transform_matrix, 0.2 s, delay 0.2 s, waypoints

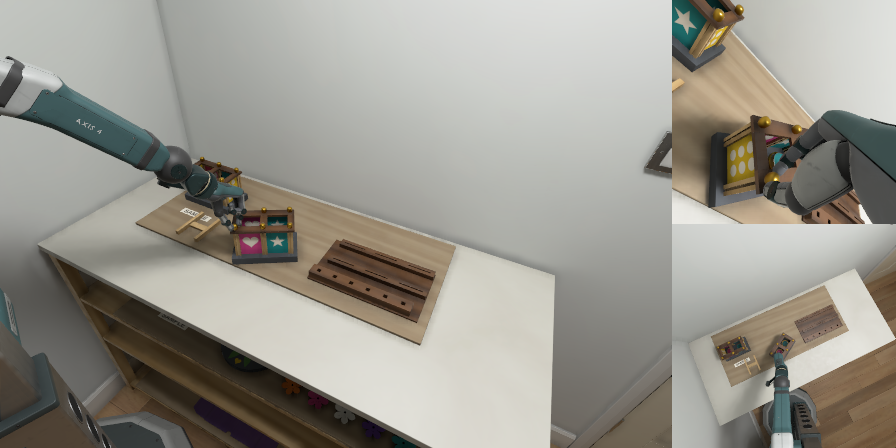R 58 -571 136, -17 -3 -99, 21 -98 -1, 3, tips 15 34 124, 16 58 125, 7 45 62. Base. Camera -655 -270 724, 58 -53 -62, -65 -76 4
matrix: 0.962 0.213 -0.169 0.058 0.212 -0.977 -0.026 -0.571 -0.171 -0.011 -0.985 0.136; gripper: 0.003; thumb: 0.015 0.034 0.124; index: 0.016 0.058 0.125; middle: 0.007 0.045 0.062
base: 0.000 0.000 0.000

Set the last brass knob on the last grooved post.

matrix: 0.962 0.215 -0.167 0.058 0.213 -0.977 -0.026 -0.571 -0.169 -0.010 -0.986 0.137; gripper: 0.001; thumb: 0.016 0.039 0.122; index: 0.017 0.054 0.124
